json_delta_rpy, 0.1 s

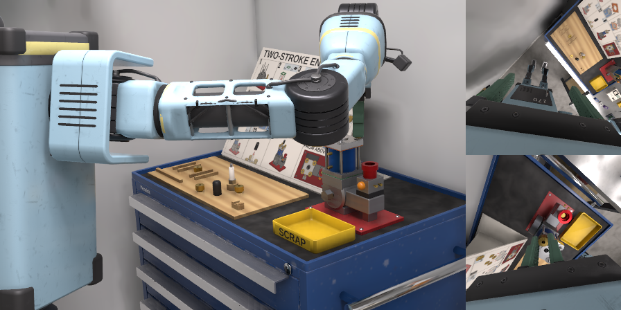R 370 -577 175, 0 0 -100, -98 -21 0, 18. L 361 -10 478, 0 0 -100, 0 -100 0, 110. Base. Camera -996 -889 558, 88 37 -29, 37 -93 -6

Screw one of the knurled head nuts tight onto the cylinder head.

{"right": {"position": {"x": -0.1, "y": 0.4, "z": 0.0}, "rotation": {"roll": 0.0, "pitch": 0.0, "yaw": -12.1}, "grip": 0.08}}
